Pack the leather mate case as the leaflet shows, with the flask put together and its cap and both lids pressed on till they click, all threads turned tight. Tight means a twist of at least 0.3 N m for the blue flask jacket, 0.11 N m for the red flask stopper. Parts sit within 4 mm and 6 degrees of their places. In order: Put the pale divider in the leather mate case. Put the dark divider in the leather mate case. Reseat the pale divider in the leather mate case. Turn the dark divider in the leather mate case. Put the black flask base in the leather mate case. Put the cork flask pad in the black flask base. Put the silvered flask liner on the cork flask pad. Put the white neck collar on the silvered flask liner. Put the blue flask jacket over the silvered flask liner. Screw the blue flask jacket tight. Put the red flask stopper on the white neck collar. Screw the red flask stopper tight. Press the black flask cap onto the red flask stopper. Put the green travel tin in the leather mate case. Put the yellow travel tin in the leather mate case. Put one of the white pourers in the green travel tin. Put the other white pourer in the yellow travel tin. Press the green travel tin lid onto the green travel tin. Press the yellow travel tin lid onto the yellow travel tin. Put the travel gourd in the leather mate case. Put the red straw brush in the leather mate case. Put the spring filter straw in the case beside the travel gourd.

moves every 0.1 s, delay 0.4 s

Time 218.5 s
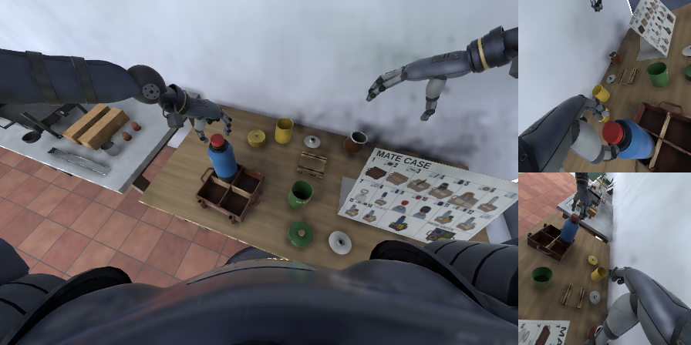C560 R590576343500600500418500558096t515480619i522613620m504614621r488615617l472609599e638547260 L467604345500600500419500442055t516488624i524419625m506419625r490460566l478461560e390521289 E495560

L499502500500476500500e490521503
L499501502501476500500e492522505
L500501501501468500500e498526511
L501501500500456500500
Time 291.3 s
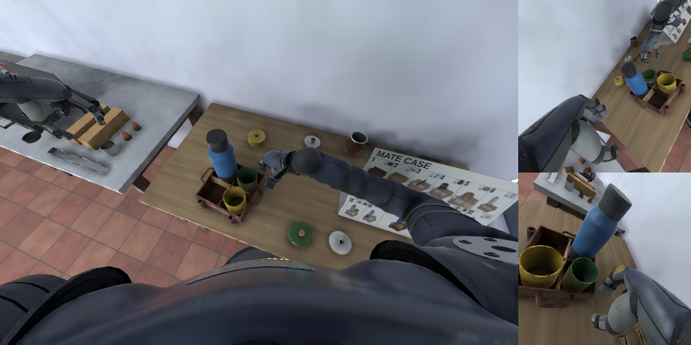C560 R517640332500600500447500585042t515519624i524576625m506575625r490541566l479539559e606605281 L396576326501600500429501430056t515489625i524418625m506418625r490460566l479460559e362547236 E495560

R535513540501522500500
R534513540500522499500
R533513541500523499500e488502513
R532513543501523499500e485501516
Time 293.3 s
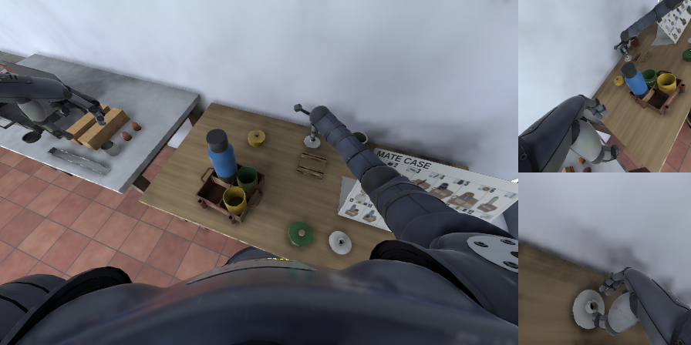C560 R571660397500600500563500578039t515520624i524574625m506574625r490540566l479539559e582603301 L396576326501600500429501430056t515489625i524418625m506418625r490460566l479460559e362547236 E495560

hold
R500501500
Rt500504500i500496500m500497500
Ri500495500m500496500
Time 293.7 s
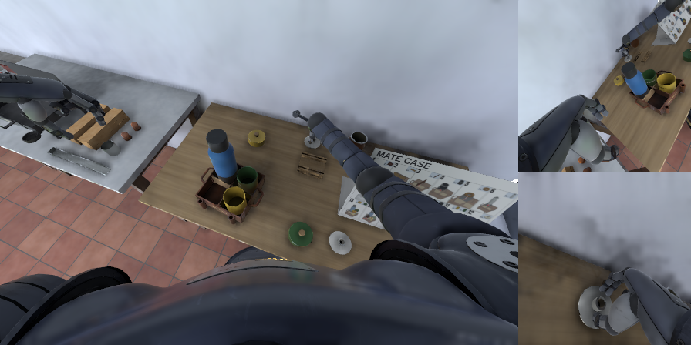C560 R570669396500600500562500578039t515520624i524574625m506574625r490540566l479539559e579605301 L396576326501600500429501430056t515489625i524418625m506418625r490460566l479460559e362547236 E495560

Rt500504500i500495500m500496500
Rt500503500i500495500m500496500
Rt500503500i500495500m500496500
Rt500503500i500495500m500496500
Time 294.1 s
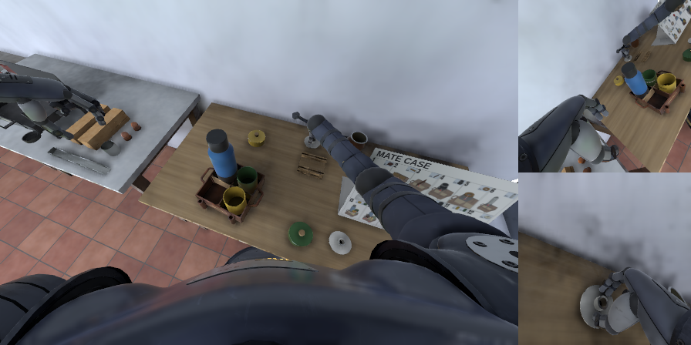C560 R570669396500600501562499579036t515522624i524572625m506572625r490540566l479539559e579605301 L396576326501600500429501430056t515489625i524418625m506418625r490460566l479460559e362547236 E495560

Rt500503500i500495500m500496500
Rt500503500i500495500m500496500
Rt499499500i500499500m500496500
Rm500496500
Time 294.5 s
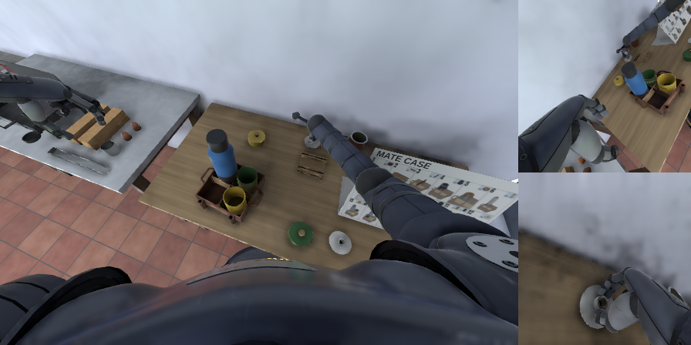C560 R570670396500600501562500579026t515526624i524565625m506567625r490540566l479539559e579605301 L396576326501600500429501430056t515489625i524418625m506418625r490460566l479460559e362547236 E495560

Rt500503499i499497499m501500500
Rt501510498i499495499m500499499r500500498l500500499
Rr500500497l501500497
Rt501510498i499495498m500497498r500500497
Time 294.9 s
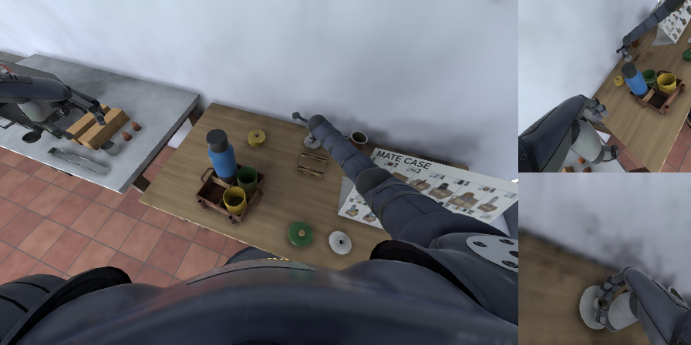C560 R570669396500600501562499579022t515526624i524562626m506563625r490540566l479539559e579605301 L396576326501600500429501430056t515489625i524418625m506418625r490460566l479460559e362547236 E495560

Ri499494498m500496498r500500497l501501497
Rt501510498r500500497
Rr500500497l500500498
R499499500t501511498m500496499r500500497l500500498
